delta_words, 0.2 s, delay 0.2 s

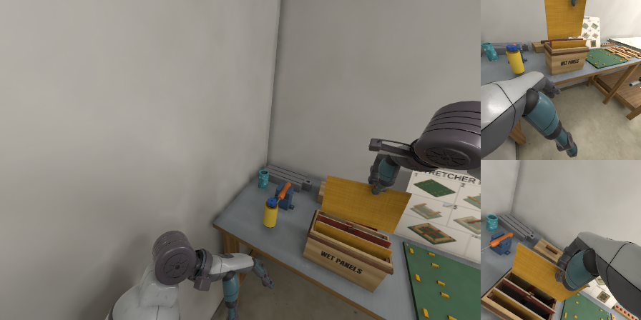R 388 321 389, 4 100 7, 45 -8 89, 0, tips 23 51 151, 30 70 153, 6 69 150. L 31 548 203, 38 82 -42, -67 -7 -74, 119, tips 21 14 152, 30 -130 154, 6 -130 154. Base. Camera 645, 0 51 86, 100 0 0

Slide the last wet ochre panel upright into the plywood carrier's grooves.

R down 15 near 2 tipaway 0t502515494i499491497m500494497 L right 0 tipaway 0 B500500500
